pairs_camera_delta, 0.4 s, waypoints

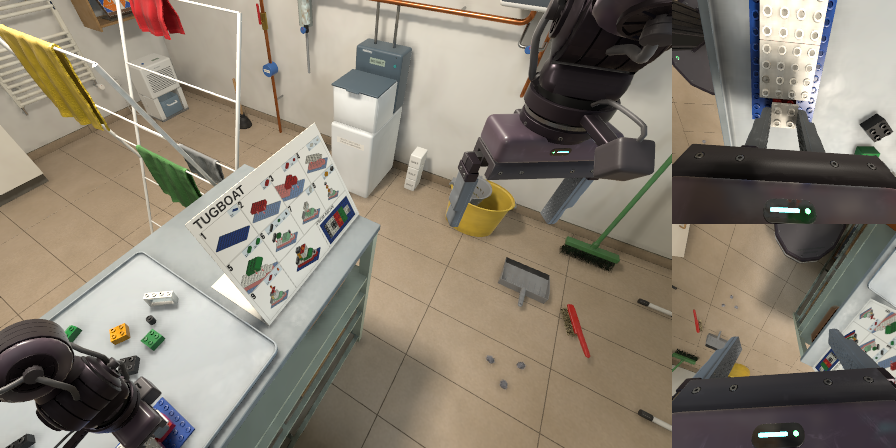R 204 -13 382, 0 66 75, -100 3 -3, 110. L -320 348 549, 0 66 75, -83 -42 37, 31. Base. Camera 701, 0 -66 -75

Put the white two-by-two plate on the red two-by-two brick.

R: position x=+0 y=+1 z=+0 rotation rx=+0.1 ry=+0.0 rz=+0.0 | L: position x=+0 y=+5 z=+6 rotation rx=+0.0 ry=+0.5 rz=+0.5 grip=-31 | base forward=+0 left=+0 turn_left=+0.0
